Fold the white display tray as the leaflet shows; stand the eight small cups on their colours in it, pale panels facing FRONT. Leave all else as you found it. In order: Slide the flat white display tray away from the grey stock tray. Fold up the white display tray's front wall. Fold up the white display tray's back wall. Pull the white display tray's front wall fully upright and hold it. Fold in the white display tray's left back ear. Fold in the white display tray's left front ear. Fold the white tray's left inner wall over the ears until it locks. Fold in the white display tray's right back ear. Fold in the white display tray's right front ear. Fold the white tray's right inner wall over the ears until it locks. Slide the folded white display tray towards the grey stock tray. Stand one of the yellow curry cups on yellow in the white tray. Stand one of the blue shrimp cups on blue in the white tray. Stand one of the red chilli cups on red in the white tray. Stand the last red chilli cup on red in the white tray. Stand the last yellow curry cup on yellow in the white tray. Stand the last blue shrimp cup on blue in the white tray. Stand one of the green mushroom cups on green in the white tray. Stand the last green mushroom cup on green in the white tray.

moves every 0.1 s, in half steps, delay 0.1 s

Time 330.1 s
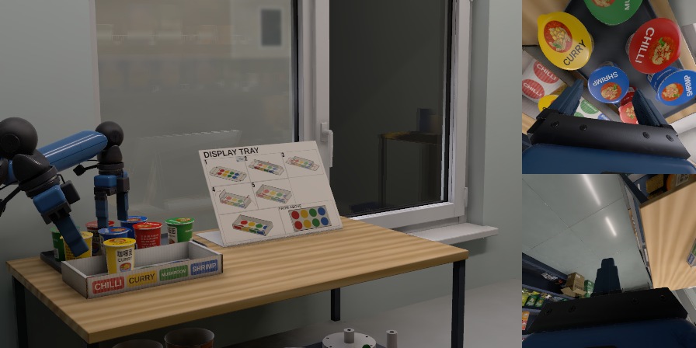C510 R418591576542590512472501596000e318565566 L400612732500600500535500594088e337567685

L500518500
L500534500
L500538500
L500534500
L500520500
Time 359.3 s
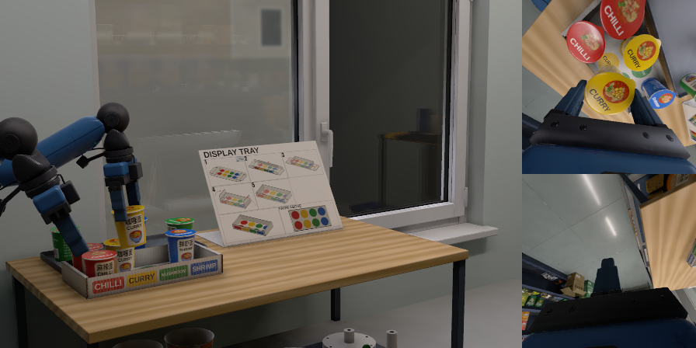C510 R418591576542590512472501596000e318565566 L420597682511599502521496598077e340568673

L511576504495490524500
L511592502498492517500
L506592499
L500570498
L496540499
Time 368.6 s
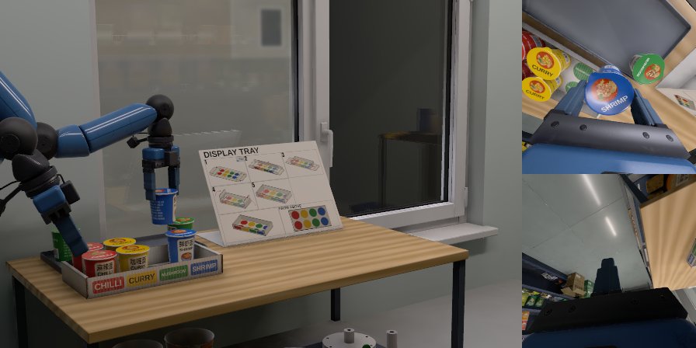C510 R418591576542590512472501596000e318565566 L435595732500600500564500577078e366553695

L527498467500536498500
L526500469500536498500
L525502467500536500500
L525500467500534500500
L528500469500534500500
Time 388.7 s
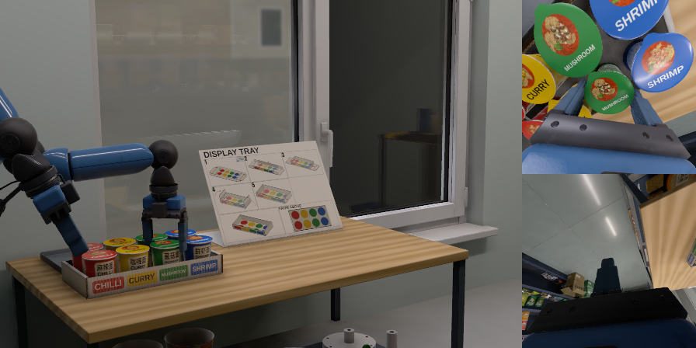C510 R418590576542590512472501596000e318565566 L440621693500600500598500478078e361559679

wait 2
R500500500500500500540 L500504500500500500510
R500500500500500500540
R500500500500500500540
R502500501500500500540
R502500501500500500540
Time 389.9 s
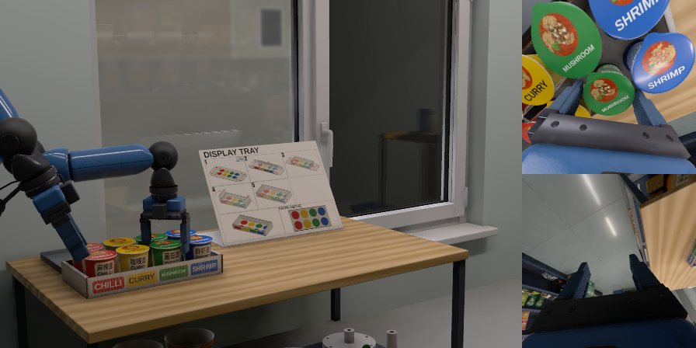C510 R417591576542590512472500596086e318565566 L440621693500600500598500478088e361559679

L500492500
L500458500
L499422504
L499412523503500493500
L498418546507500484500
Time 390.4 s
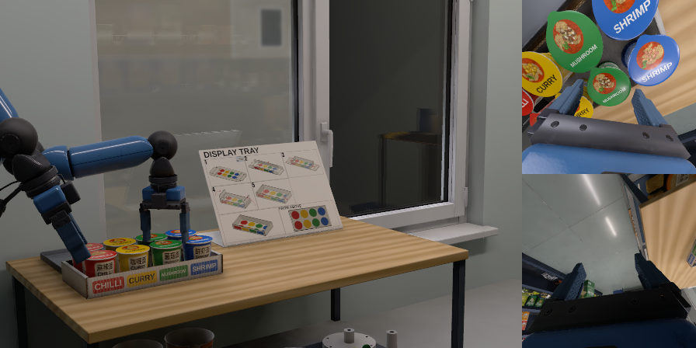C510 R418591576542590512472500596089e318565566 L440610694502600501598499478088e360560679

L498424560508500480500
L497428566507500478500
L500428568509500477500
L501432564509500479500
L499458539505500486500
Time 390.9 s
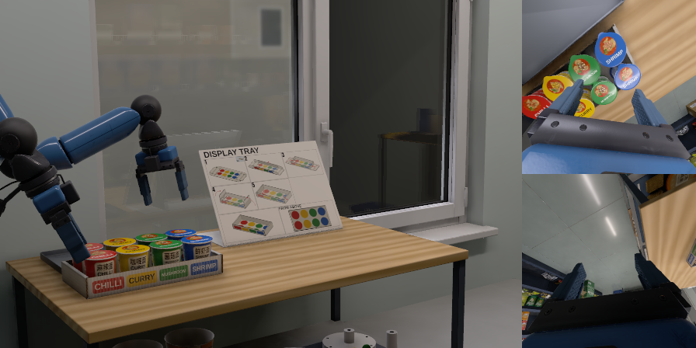C510 R418591576542590512472501596089e318565566 L440589711522597508595480477088e356561684

hold
hold
hold
hold
hold
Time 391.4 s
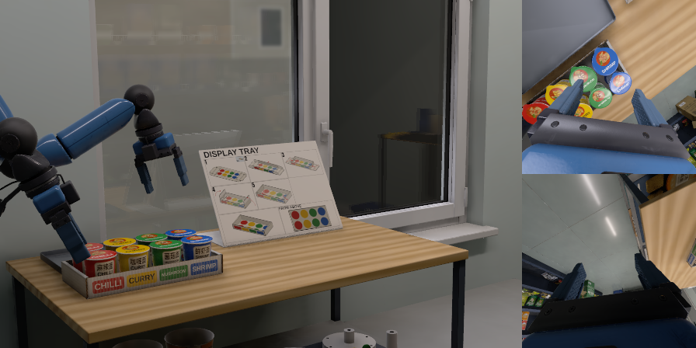C510 R418591576542590512472500596089e318565566 L440586714526596509595477477088e356561684

R499498502
hold
hold
hold
hold
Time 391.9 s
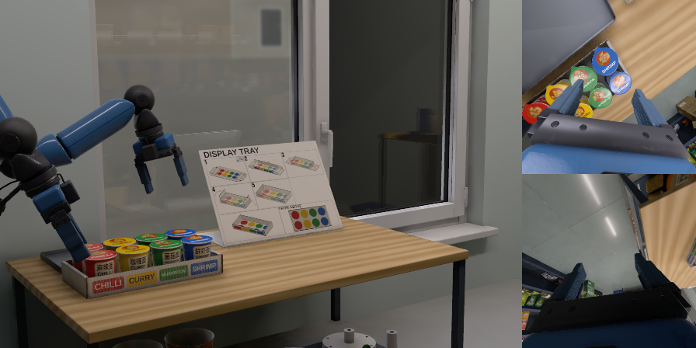C510 R418590576542590512472501596089e318565566 L440586714526596509595477477088e356561684

hold
hold
hold
hold
hold
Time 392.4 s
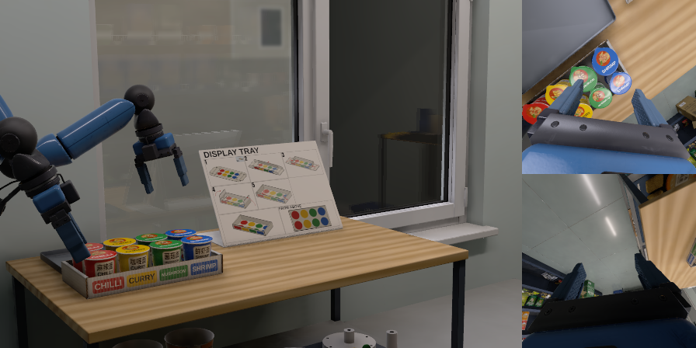C510 R418590576542590512472501596089e318565566 L440586714526596509595477477088e356561684

done
